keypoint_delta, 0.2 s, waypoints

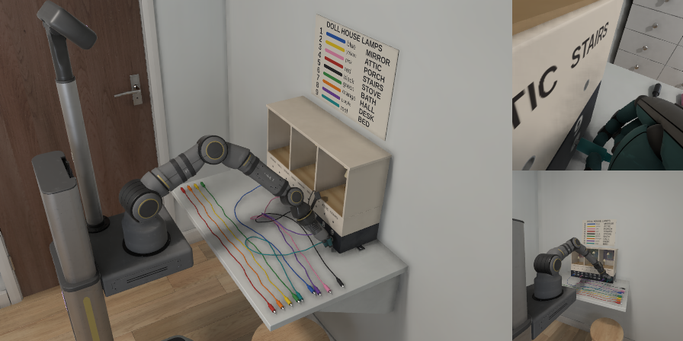R 243 1166 1371, 36 86 35, 44 17 -88, 1, tips 13 29 89, 15 47 91, 5 38 53. Base. Camera 1189, 0 54 84, 100 0 0

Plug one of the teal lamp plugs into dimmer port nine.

R505499505503501497499499505t504516492i504485490m500500499 B500500500
